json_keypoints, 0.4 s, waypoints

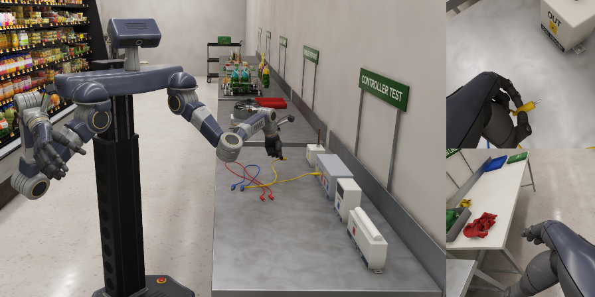R 382 -446 317, 58 52 -63, 59 -80 -11, 96, tips 15 -12 123, 21 106 124, 4 106 125, -13 107 122, -28 104 102. L 337 575 57, 44 -10 -89, 57 -74 36, 0, tips 20 -35 106, 20 -56 108, 6 -45 62, -10 -43 56, -22 -42 50. Base. Camera 1449 -968 706, -66 69 -30, 72 70 1
{"right": {"points": [312.4, -508.0, 392.2, 347.9, -399.8, 323.1, 416.7, -492.3, 310.8], "thumb": [14.9, -12.0, 123.1], "index": [21.1, 105.6, 124.2], "middle": [3.9, 106.3, 125.3], "ring": [-12.6, 106.7, 121.6], "little": [-28.2, 104.3, 102.2]}, "left": {"points": [284.3, 587.6, 164.1, 342.3, 567.9, 60.4, 331.0, 582.8, 53.2], "thumb": [19.5, -35.4, 106.1], "index": [19.7, -56.0, 108.0], "middle": [6.5, -44.9, 62.3], "ring": [-9.8, -42.9, 55.7], "little": [-22.1, -42.5, 50.2]}, "base": [0.0, 0.0, 0.000]}

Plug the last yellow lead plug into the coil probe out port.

{"right": {"points": [312.1, -507.3, 392.3, 347.8, -399.1, 323.0, 416.6, -491.7, 311.0]}, "left": {"points": [230.9, 675.0, 151.3, 295.7, 661.6, 50.7, 282.2, 673.8, 42.3], "thumb": [22.8, -56.6, 93.1], "index": [23.3, -37.5, 95.1], "middle": [6.5, -44.8, 62.3], "ring": [-10.3, -43.5, 55.3], "little": [-21.5, -42.0, 50.7]}}
